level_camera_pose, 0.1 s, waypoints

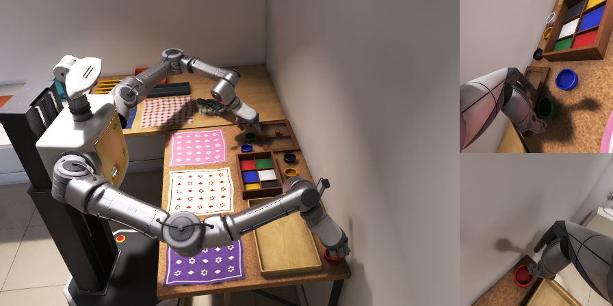R 291 934 695, 30 94 16, 46 0 -89, 17, tips 15 27 134, 17 73 135, 7 47 81, -11 43 71. L 54 969 1358, 13 96 26, -89 0 45, 43, tips 12 -10 134, 16 -91 135, 7 -48 80, -11 -43 71. Base. Camera 1805, -2 63 78, 100 4 0
R573733424530594516546500411017t500500500i500500500m500500500r500500500 L513742589513596526411500545043t500500500i500500500m500500500r500500500 B500500500

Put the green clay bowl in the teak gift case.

R573733424530594516547500412018r500499501 L514744590513596526410500544043i500500499
